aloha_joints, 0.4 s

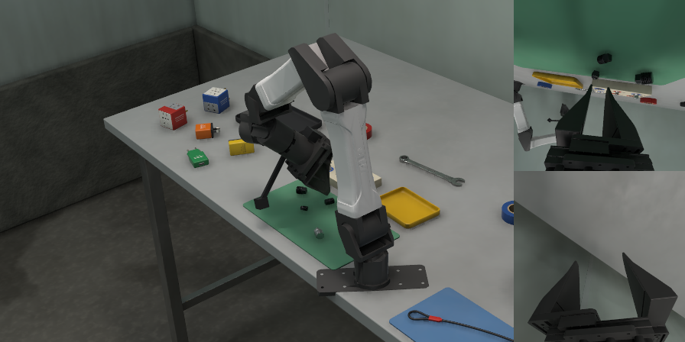R joints 0 29 71 84 89 3, 398 -296 114, -7 2 -100, 5 100 2, 75. L joints -36 11 117 66 45 -108, 323 382 39, 28 -66 -69, 91 40 -1, 24. Camera -1199 371 964, 86 8 -50, 4 -100 -9
[-0.635, 0.187, 2.046, 1.144, 0.791, -1.880, 0.33, -0.003, 0.499, 1.240, 1.469, 1.552, 0.045, 1.00]

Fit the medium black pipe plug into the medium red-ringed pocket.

[-0.679, 0.192, 2.093, 1.148, 0.765, -1.984, 0.33, -0.003, 0.499, 1.240, 1.469, 1.552, 0.045, 1.00]
